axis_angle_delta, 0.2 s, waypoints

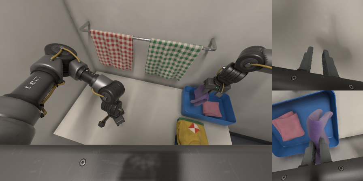R 471 -448 220, 13 -4 -99, 27 96 0, 11. L 320 111 132, 0 0 -100, 82 57 0, 23. Base. Head 0 56. Camera 121 0 757, 56 0 -83, 0 -100 0

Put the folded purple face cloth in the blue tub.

right position: 0.5 0.0 -2.0; rotation: 0.56 -0.74 -0.38 0.3; gripper: 0.7
left position: -0.1 0.0 0.0; rotation: -0.49 0.18 0.85 0.3
base: 0.0 0.0 0.0
head: -0.6 0.0
